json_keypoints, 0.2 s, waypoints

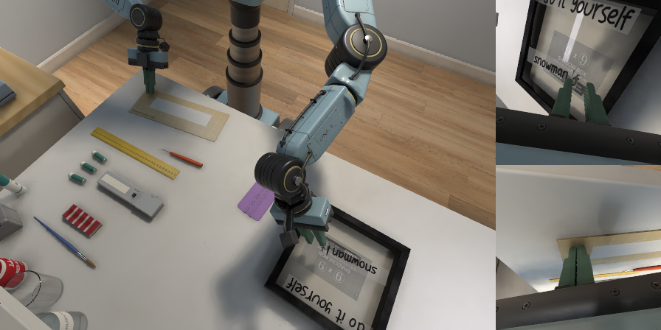R 388 -136 18, 54 20 -82, -35 94 0, 0. L 583 522 78, 7 58 -81, 13 -81 -57, 19. Camera 781 446 653, -43 -22 -88, -50 87 2
{"right": {"points": [323.7, -160.4, 116.2, 392.0, -145.5, 18.2, 385.0, -126.6, 18.2]}, "left": {"points": [574.5, 451.5, 174.7, 585.9, 506.0, 66.6, 580.8, 537.2, 88.7]}}

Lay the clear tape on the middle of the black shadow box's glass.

{"right": {"points": [323.8, -160.7, 108.7, 391.4, -148.8, 9.4, 382.6, -125.4, 9.5]}, "left": {"points": [570.3, 469.3, 184.5, 588.9, 507.8, 70.4, 580.4, 544.9, 89.4]}}
